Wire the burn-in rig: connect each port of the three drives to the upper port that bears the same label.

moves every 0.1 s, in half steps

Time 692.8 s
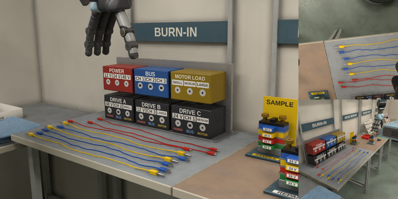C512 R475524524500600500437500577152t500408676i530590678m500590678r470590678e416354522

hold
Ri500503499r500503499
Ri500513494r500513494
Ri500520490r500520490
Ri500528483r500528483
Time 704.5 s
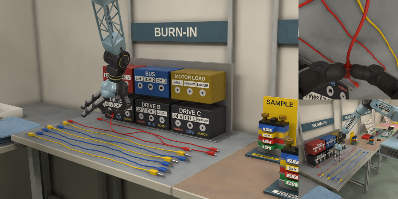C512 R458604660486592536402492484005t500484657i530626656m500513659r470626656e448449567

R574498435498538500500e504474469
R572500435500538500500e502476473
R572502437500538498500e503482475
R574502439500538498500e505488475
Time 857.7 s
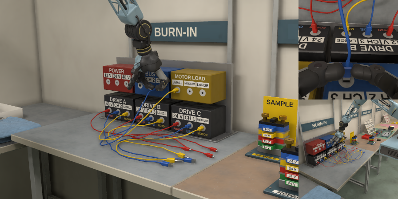C512 R505576652522592531424496565008t500483657i530623658m500514660r470623658e435426575

R512500512500498500500
R511500509500494498500
R511500507500494498500r500506494
R511500509500494500500
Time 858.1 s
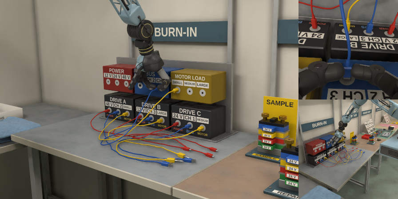C512 R507576653522592532421497562008t500483657i530623658m500514660r470624657e436428574

Rr500506494
Rr500506494
hold
Rr500502498
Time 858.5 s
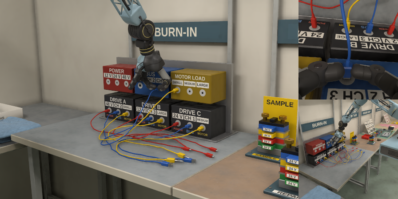C512 R507576653521592532421497561008t500483657i530623658m500514660r470628653e437428573

Rt500514492m500477486r500499500
R502498502t500505497m500491496r500499501
R500498500t500499500m500499500
R497500496498500502500m500501500
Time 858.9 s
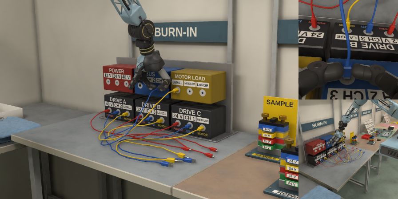C512 R507576653521592532421497561010t500481658i530623658m500515660r470626656e437428573

R495500493497500506500t500499500
R490502489497498510500m500500499
R488502486497498510500t500497499m500502499
R490506485497498510500t500496499m500504499
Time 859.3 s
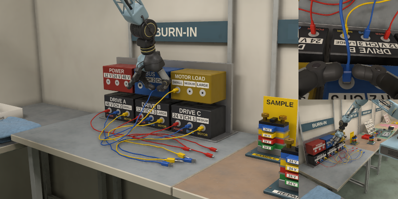C512 R506577651515594531421493560012t500480657i530623658m500516660r470626656e438429571

R493508493m500504500
R495508497499500504500t500499501i500501499r500500499
Rr500499501
Rt500501501
Rr500502498
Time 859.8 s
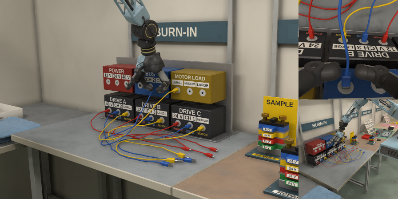C512 R504578650512595530421491560018t500478658i530623659m500519660r470624657e439430570

Rt500502500i500502498m500499500r500501499
Rt500505500m500496500
Rt500505500
Rt500504500m500496500
Rt500504500m500496500
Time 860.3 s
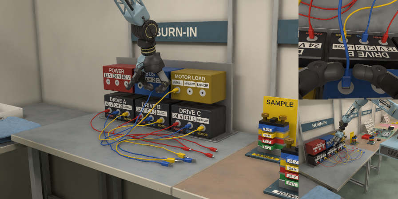C512 R504578650512595530421491560010t500482658i530622659m500516660r470624658e439430570

Rm500496500
Rt500504500m500496500
Rt500504500m500496501
Rt500504500m500496501
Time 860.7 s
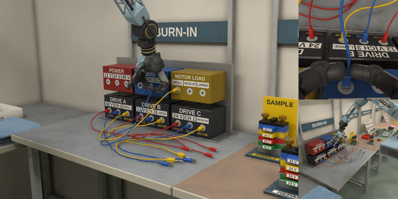C512 R504578650512595530421491560003t500486658i530622659m500511660r470624658e439430570

Rt500500499m500499500
Rt500507495i500501499m500488493r500499501
Rt500514491i500497502m500478485r500496504
Rt500519487i500494505m500471478r500492507
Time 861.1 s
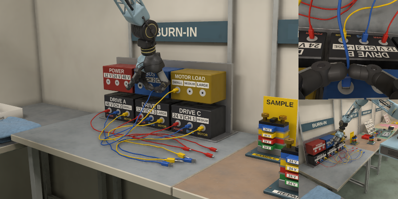C512 R504578650512595530421491560000t500487657i530620661m500509659r470622659e439430570

R505498503i500492506m500473480r500491507
R507496509t500517489i500494504m500474481r500492506
R512496512t500515491m500477485r500493505
R514496516t500513492m500480487r500493505
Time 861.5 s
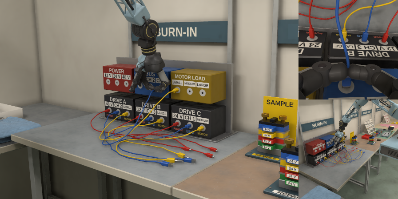C512 R505578650512595530421491560000t500488657i530606671m500509659r470612667e440430570

R515496520t500511494i500505496m500483490r500495503
R517496522t500509495i500508495m500486492r500499501
Rt500507496i500509494m500488493r500502498e496506515
R514496516t500508496i500509494m500487493
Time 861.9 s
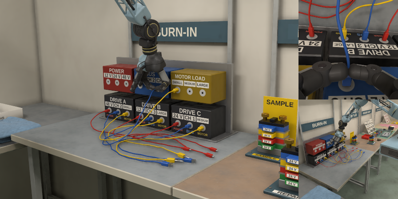C512 R506577651512595530421491560000t500488657i530609670m500509659r470610669e439431571

Rr500505496
Rm500485492
Rt500508496i500502498r500506496
R507498507t500504497i500504497m500491495r500505496
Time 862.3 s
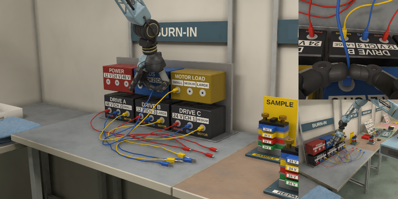C512 R506577651512595530421491560000t500488657i530613666m500510659r470610669e439431572

R502500500t500495500i500505496m500503499r500512491
R500500498t500489502i500506495m500511501r500510492
R500498498t500488502i500510491m500512501
R497482492t500489501i500510491m500510501
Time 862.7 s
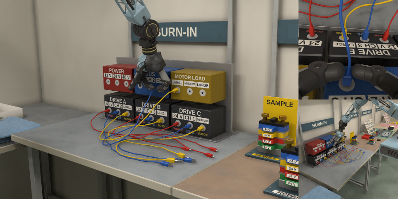C512 R506577651512595530421491560014t500480658i530616664m500518660r470617663e439430571

R493464481500504500500t500495500i500510491m500504500r500505496
R492450457500514500500i500508493
R492450430500522500500i500505496r500505496
R498466409502530500500t500501500r500505496
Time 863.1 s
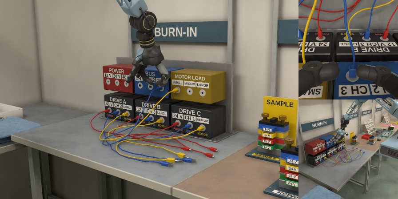C512 R504569643515594529426491567023t500475658i530624658m500522660r470621660e435420567

R502482399502536500500
R504494396502540500500
R504498398502540500500
R504500396502540500500r500502498
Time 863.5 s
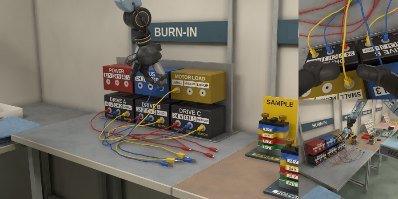C512 R505566622523594526447490584022t500476658i530625657m500522660r470623659e431410560

R506498396500540500500
R506500396500540500500
R504502398500540498500r500503497
R504510396500540498500
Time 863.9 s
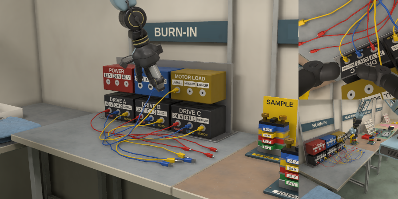C512 R506566600530593519473489596022t500476658i530625657m500522660r470623659e428405557

R506518398502538498500
R506536400502538498500
R507552402500538498500
R504568411500536498500
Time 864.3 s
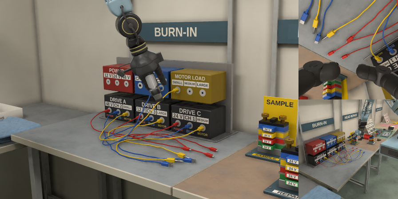C512 R508573579536593511500488599022t500476658i530625657m500522660r470623659e430406555

R505580421500532498500
R504592429500528498500
R504596439498524498500
R501596449498520498500e548576495
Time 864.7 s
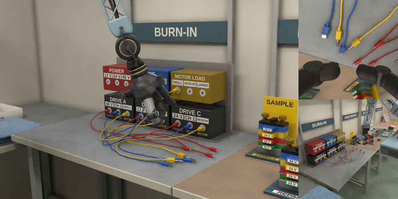C512 R509591564538592503521488597022t500476658i530625657m500522660r470623659e439419555

R502590455500516498500e545574488
R503580461500514498500e537566491
R502566473500510500500e529558494
R500552486500508500500e522544495
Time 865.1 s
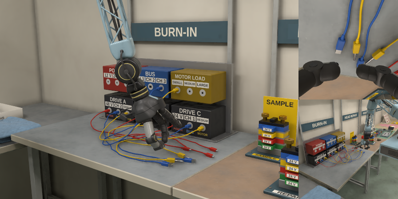C512 R509608556539592499531488594022t500476658i530625657m500522660r470623659e447433553

R499538490e516534498
R499520496
R500506500
hold
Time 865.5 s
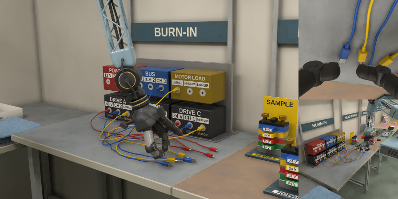C512 R509613555539592498532488594022t500476658i530625657m500522660r470623659e449438553

hold
R500514500500496500500
R502528498500494500500
R502538498500494500500
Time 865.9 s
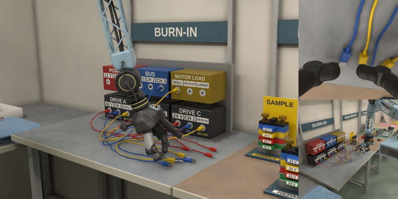C512 R509616555539592499530488595022t500476658i530625657m500522660r470623659e451440552

R502536500
R500532500500498500500
R500524498
R500514498
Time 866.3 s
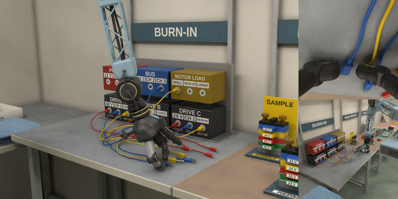C512 R510622555539592500529488595022t500476658i530625657m500521659r470623659e453446551

hold
hold
Rt500502501m500497500r500502498
Rt500503501m500496500
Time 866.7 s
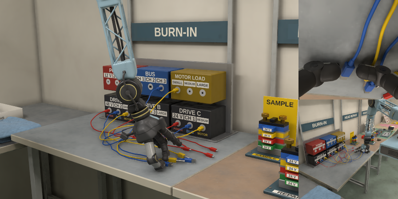C512 R510623554539592500529488595021t500477657i530625657m500522660r470622659e453446551

Rm500495500
Rt500503501m500495500
Rm500495500
Rt500501500i500499501m500496498
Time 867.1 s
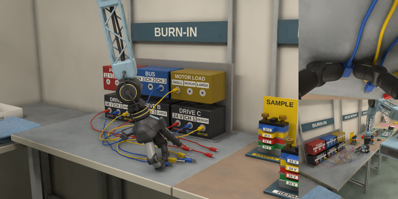C512 R510623554539592500529489595013t500480657i530625657m500516660r470621660e453446551

Rt500507496i500496504m500485491r500499500
Rt500514492i500493506m500476484r500496503
Rt500516490i500491507m500475483r500493505
Rt500517490i500490508m500475484r500494504
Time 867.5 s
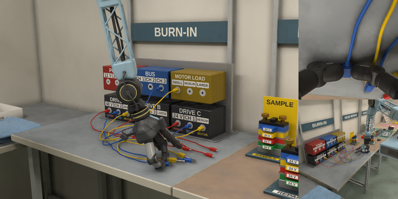C512 R510623554539592500529488595009t500481656i530619662m500513658r470615665e453447551

Rt500518490i500493505m500474484r500497502
Rr500499500
Rt500517490i500495503
Ri500494504r500502498
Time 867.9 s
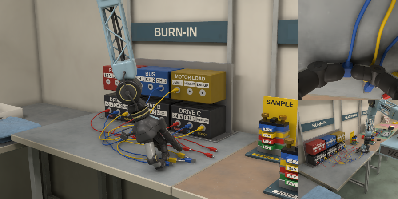C512 R510623555539592500529488595008t500482657i530612667m500514659r470604673e453446550

Ri500502498r500507495
Ri500514489r500507495
Ri500516487
Ri500513488r500507495
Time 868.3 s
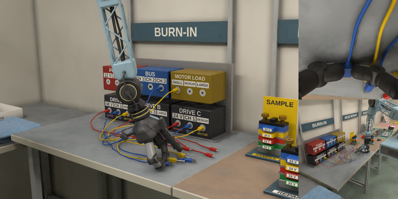C512 R510623554539592500529488595008t500482657i530625657m500514659r470604673e453446550

Ri500504496
Ri500500501
Ri500497503r500507495
Ri500497503
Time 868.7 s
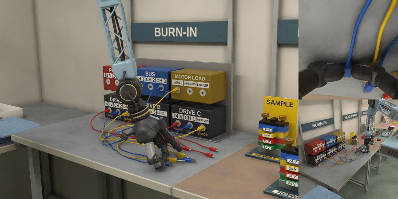C512 R510623554539592500529488595008t500482657i530624658m500514659r470605672e453446551

hold
hold
R500482500
R500458500
R502428500
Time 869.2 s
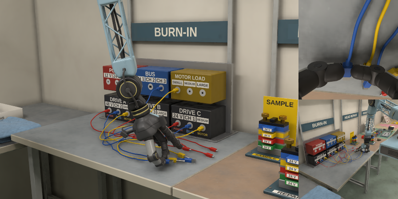C512 R510620555539592500529488595008t500482657i530624658m500514659r470605672e452443551

R498410502500498500500
R496398515500494500500
R490398532500490500500
R487406554498482500500
